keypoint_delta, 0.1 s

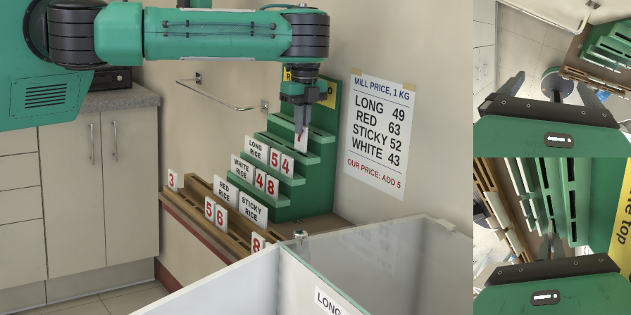R 173 448 1596, 0 100 -1, 88 0 48, 7. L -114 275 1884, 0 100 0, 62 0 -78, 110. Base. Camera 675, 1 31 95, 100 -2 0

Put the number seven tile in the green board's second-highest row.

R504506502504500503496500499 L500500500 B500500500
